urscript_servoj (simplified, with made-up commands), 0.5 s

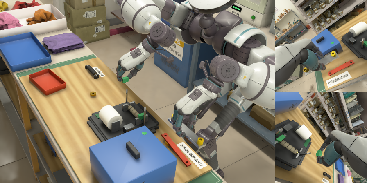R joints 156 15 -100 110 76 -103 83, 672 56 1038, 3 -43 -90, 100 -4 6, 14, tips 21 33 153, 24 79 155, 9 56 80. L joints 126 84 -67 119 80 -80 34, 652 442 1033, 0 0 -100, -100 1 0, 25, tips 21 -35 156, 31 -81 157, 4 -81 157. Torso joints 275. Base. Camera 1303 1100 1815, -46 -68 -57, -84 54 3
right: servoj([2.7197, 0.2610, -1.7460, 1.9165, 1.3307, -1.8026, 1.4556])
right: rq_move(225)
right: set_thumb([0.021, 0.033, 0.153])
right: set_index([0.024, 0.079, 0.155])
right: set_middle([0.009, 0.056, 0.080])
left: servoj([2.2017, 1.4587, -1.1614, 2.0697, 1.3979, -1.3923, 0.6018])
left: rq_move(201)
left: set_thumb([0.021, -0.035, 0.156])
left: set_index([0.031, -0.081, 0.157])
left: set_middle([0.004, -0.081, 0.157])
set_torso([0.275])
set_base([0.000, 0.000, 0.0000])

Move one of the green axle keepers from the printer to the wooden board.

right: servoj([2.6911, 0.4557, -1.8144, 2.0882, 1.2399, -1.7602, 1.4540])
right: rq_move(255)
right: set_thumb([0.021, 0.038, 0.152])
right: set_index([0.024, 0.074, 0.153])
right: set_middle([0.009, 0.056, 0.081])
left: servoj([2.2005, 1.4589, -1.1624, 2.0683, 1.3970, -1.3913, 0.6003])
left: rq_move(232)
left: set_thumb([0.021, -0.073, 0.144])
left: set_index([0.030, -0.064, 0.152])
left: set_middle([0.006, -0.062, 0.149])
set_torso([0.276])
